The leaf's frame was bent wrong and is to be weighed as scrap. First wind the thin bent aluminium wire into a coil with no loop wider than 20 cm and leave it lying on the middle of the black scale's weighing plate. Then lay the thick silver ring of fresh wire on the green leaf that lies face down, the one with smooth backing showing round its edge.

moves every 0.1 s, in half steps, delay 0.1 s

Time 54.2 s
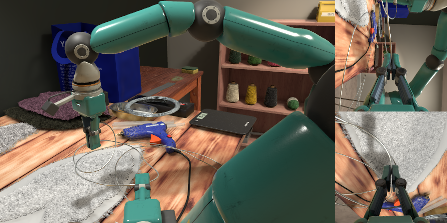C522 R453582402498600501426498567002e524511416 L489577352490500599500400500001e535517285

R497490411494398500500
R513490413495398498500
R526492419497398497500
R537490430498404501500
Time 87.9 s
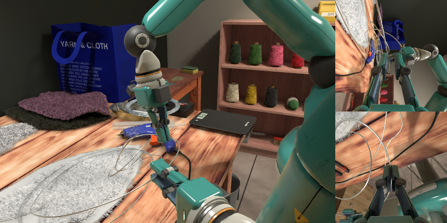C522 R497578401520597486574494568001e542484431 L497571352446500584500400500014e542504283

R451510556495448515500 L497502508500498500500
R458508542495458510500 L500500504
R469504525496470506500 L501498502
R483500511497484503500
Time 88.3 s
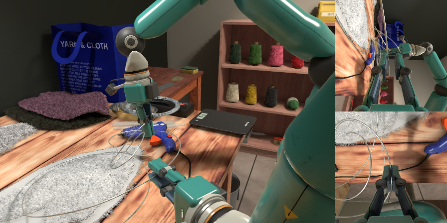C522 R486581414514598488543504590001e539489435 L496572354444500583500400500014e541504284

hold
hold
hold
hold
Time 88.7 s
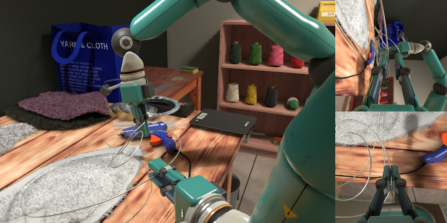C522 R483581416514598488534507594001e538491435 L496572354444500583500400500014e541504284

hold
hold
hold
hold
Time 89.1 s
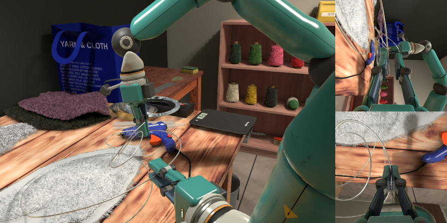C522 R483581416514598488534507594001e538490435 L496572354444500583500400500014e541504284

L500498500500500500486
hold
hold
hold
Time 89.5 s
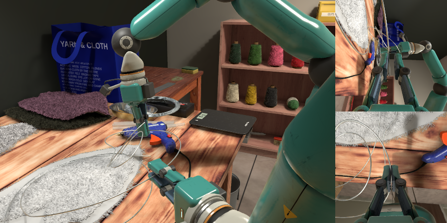C522 R483581416514598488534507594001e538490435 L495572354444500583500400500012e541504284

hold
hold
hold
R488498492501478502500
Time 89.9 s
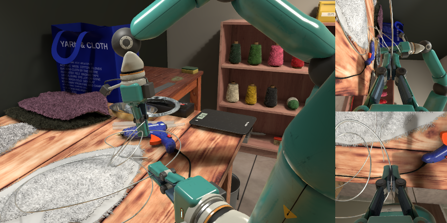C522 R483581416514598488534507594001e538490435 L495572354444500583500400500001e541504284

R474498482502454506500
R460500469503432507500
R453502456502414510500
R452502448500406511500
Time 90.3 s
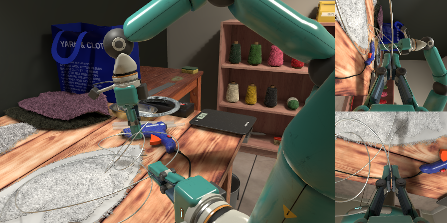C522 R478582412513599493503506600001e534494430 L495572354444500583500400500001e541504284

R457500444499406513500
R463502444497404514500
R470502441494404511500
R477500440493404509500
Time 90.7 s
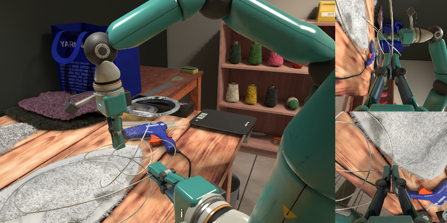C522 R468583400507600500437504578001e529500420 L495572354444500583500400500001e541504284

R485498439490404508500
R504496440488404507500
R521492444484404504500
R532488451484404502500
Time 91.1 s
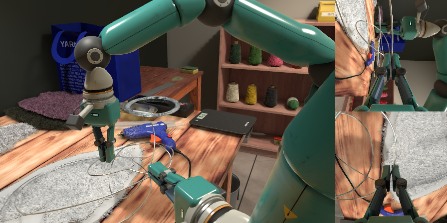C522 R465583387502600496402503518003e528502413 L495572354444500583500400500001e541504284

R535488458485406500500
R531490471489422500500
R525492482493444498500
R514494492497468499500
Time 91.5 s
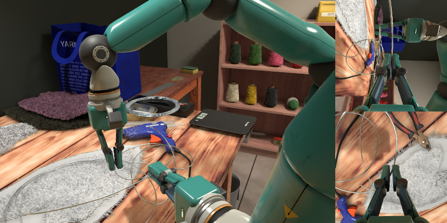C522 R471581377507599489411501454005e530499411 L495572354444500583500400500001e541504284

hold
hold
hold
hold
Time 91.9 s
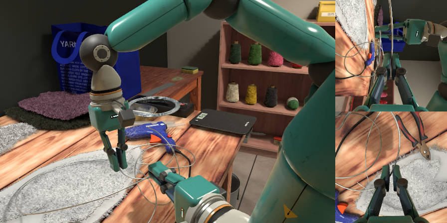C522 R473581376509599489418501443005e530499410 L495572354444500583500400500001e541504284

hold
R502496499496486501500
R501496502496482501500
R499496513499510503500
R498498527503544501500
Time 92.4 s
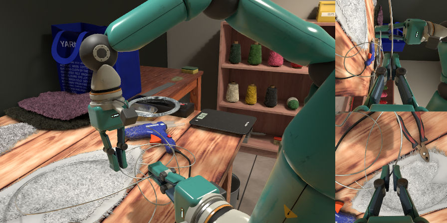C522 R473581377509599488420500440006e530499411 L495572354444500583500400500001e541504284

R500496539506568500500
R502498544510582498500
R506498547512586497500
R510498548512586497500
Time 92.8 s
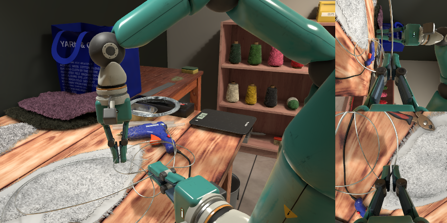C522 R473581385503600491400502492003e532495416 L495572354444500583500400500001e541504284

R512496547511586496500
R514496546510584494500
R516498541509574494500
R516496535509560494500
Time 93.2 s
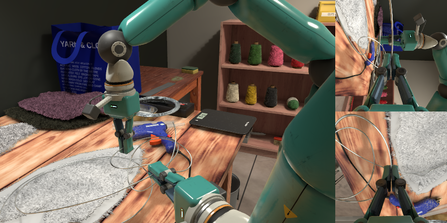C522 R475581394502600496412504548000e534492420 L495572354444500583500400500001e541504284

R510496520505534496500
hold
R502498499500502500500
hold
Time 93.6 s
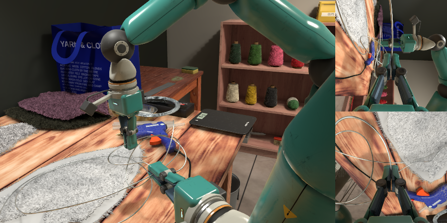C522 R477581399505600499430504571000e535491422 L495572354444500583500400500001e541504284

hold
hold
hold
hold
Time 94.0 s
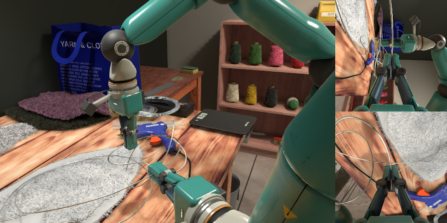C522 R477581399505600499430504571000e535491422 L495572354444500583500400500001e541504284

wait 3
R503496501500498500526
hold
R500496500500500500500
R500498500
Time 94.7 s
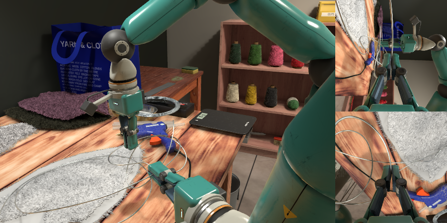C522 R477581399505600499430504571005e535491422 L495572354444500583500400500001e541504284

hold
hold
hold
hold
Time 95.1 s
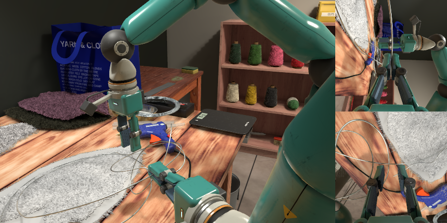C522 R477581399505600499430504571026e535491422 L495572354444500583500400500001e541504284

hold
hold
hold
hold
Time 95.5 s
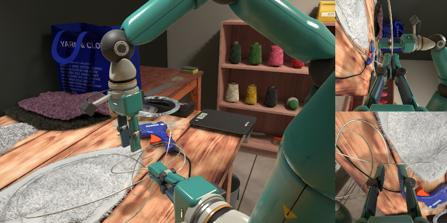C522 R477581399505600499430504571026e535491422 L495572354444500583500400500001e541504284

R506482498500502500496
R509466496500506500500
R511456500499520498500
R514458508497540493500
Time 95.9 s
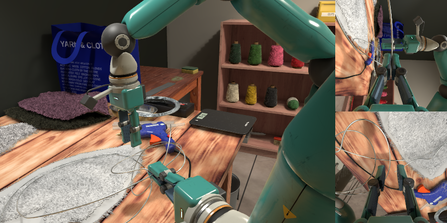C522 R478577399505600499433504574022e536489423 L495572354444500583500400500001e541504284

R527476509493568488500
R543494507492590484500
R553498503494598479500 L503496501
R553498503496600474500
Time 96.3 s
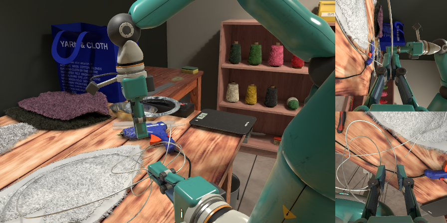C522 R485573400512599489483513598022e540486426 L495572354444500583500400500001e541504284

R553500503497598471500
R551504504499594470500
R549518500502580471500
R543532494503562475500
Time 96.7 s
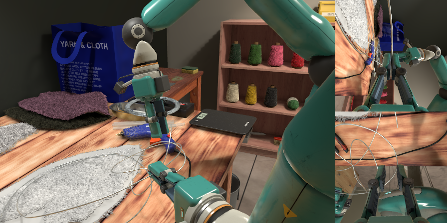C522 R496574401520595476554509583022e544483432 L496572354444500583500400500001e541504284

R529536491500534485500
R516530492
R509516494
R504502499500500500500
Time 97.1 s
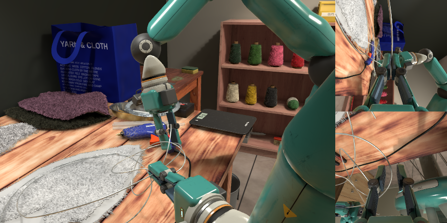C522 R502582399523593472572503570022e543484434 L495572354444500583500400500001e541504284

hold
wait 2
R500498500501500502478
hold
hold
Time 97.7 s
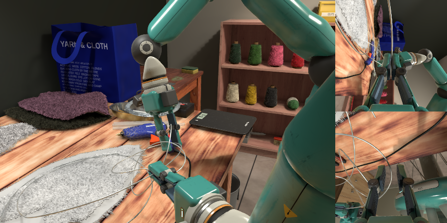C522 R501582399523593472572503569022e543484434 L496572354444500583500400500001e541504284

hold
hold
hold
hold
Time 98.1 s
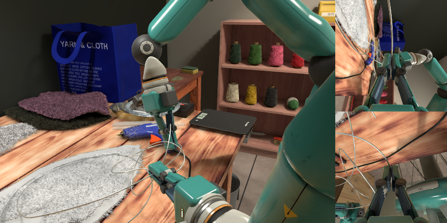C522 R501582399523593472572503569001e543484434 L496572354444500583500400500001e541504284

hold
L502498499500500500513
hold
hold
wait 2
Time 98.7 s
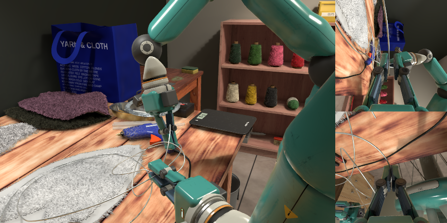C522 R501582399523593472572503569001e543484434 L496572354444500583500400500010e541504284

hold
hold
hold
hold
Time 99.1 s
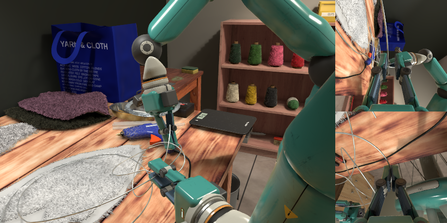C522 R501582399523593472572503569001e543484434 L496572354444500583500400500014e541504284

R495498515500488500500 L501498502
R487500533499474503500
R477500546501462508500
R467496552504454516500 L500496500
